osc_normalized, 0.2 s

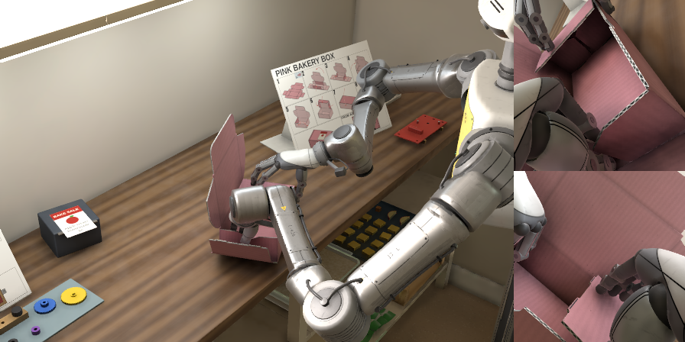R 559 -80 80, 37 9 -92, 90 21 39, 102, tips 9 -10 132, 25 104 136, 6 113 135, -11 113 132. L 599 100 20, 19 3 -98, -18 98 -1, 0, tips 17 -40 134, 24 -52 135, 7 -53 133, -12 -54 131. Base. Camera 222 1409 1063, 22 -83 -52, -96 -26 2

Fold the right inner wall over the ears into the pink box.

[0.006, 0.002, -0.028, -0.122, 0.054, -0.041, -0.68, 0.002, -0.006, 0.000, 0.000, 0.000, 0.000, 0.000, 0.000, 0.000, 0.000, 0.000, 0.000, 0.000, 0.000, 0.000, 0.000, 0.000, 0.000, 1.00, 0.000, 0.000, 0.000, 0.000, 0.000, 0.000, 0.000, 0.000, 0.000, 0.000, 0.000, 0.000, 0.000, 0.000, 0.000]
